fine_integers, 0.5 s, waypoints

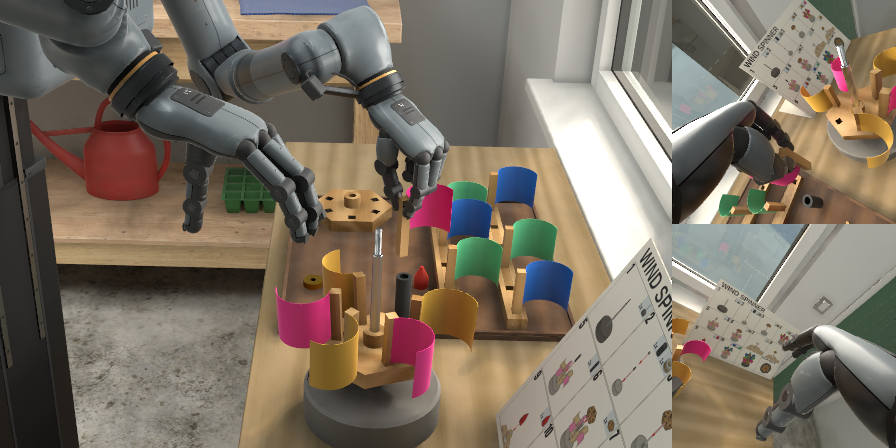R 465 -294 379, 22 1 -98, 97 6 22, 96, tips 17 -13 122, 29 106 123, 6 107 125, -18 107 121. L 497 102 215, 0 -2 -100, -95 30 -1, 0, tips 16 -35 123, 24 -56 125, 6 -45 64, -14 -43 56. Base. Camera 828 -1047 812, -31 83 -47, 93 36 2
46549,-29437,37903,20400,21706,2368,9600,1685,-1275,12192,2906,10599,12348,560,10703,12460,-1797,10682,12107,49726,10233,21522,18515,-25238,350,0,1565,-3502,12288,2429,-5595,12454,560,-4488,6362,-1353,-4251,5638,0,0,0

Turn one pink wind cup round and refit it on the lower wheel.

46541,-29442,37871,20458,21698,2315,9600,1682,-1267,12195,2905,10593,12350,560,10697,12462,-1797,10676,12109,52711,-270,19656,21840,-22442,160,0,2079,-5213,11679,2328,-3883,11663,560,-4494,6359,-1342,-4255,5630,64,6,-9
